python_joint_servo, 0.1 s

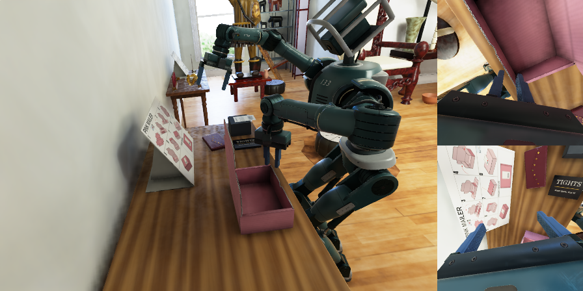R joints 126 10 -104 64 -65 80 -67, 564 -12 1114, 33 16 -93, -81 -46 -37, 110. L joints 129 70 -124 129 -77 86 -65, 337 281 905, -1 0 -100, 87 -50 -1, 26. Torso joints 291. Base. Camera 416 1028 1379, 12 -87 -47, -99 -9 -8
right.servo_j([2.207, 0.182, -1.822, 1.122, -1.129, 1.403, -1.175])
right.gripper.move(0.110)
left.servo_j([2.258, 1.222, -2.159, 2.259, -1.352, 1.493, -1.135])
left.gripper.move(0.026)
torso.move(0.291)
base.move(0.000, 0.000, 0.000)

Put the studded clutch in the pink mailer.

right.servo_j([2.208, 0.180, -1.822, 1.121, -1.130, 1.403, -1.175])
left.servo_j([2.258, 1.224, -2.160, 2.259, -1.353, 1.493, -1.137])
base.move(0.006, -0.023, -0.024)
